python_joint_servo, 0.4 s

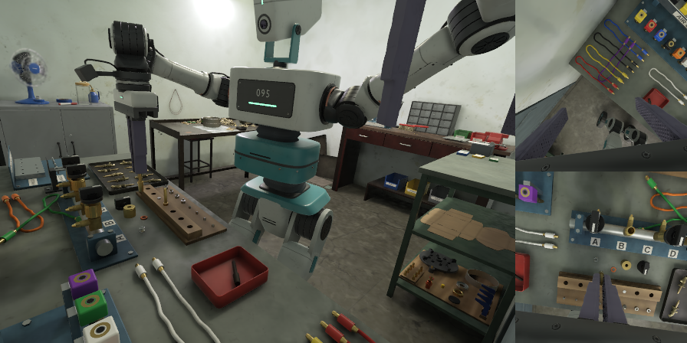R joints 107 20 -97 80 -74 92 -108, 501 -76 995, 0 1 -100, -21 -98 -1, 6. L joints 145 49 -131 60 117 -110 40, 464 464 1175, 0 0 -100, 59 -81 0, 128. Torso joints 327. Base. Camera 811 461 1195, -78 -54 -32, -59 81 8
right.servo_j([1.871, 0.346, -1.687, 1.404, -1.284, 1.603, -1.879])
right.gripper.move(0.006)
left.servo_j([2.534, 0.850, -2.287, 1.056, 2.040, -1.921, 0.696])
left.gripper.move(0.128)
torso.move(0.327)
base.move(0.000, 0.000, 0.000)

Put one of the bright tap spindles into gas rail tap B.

right.servo_j([1.849, 0.339, -1.694, 1.093, -1.324, 1.665, -2.177])
right.gripper.move(0.000)
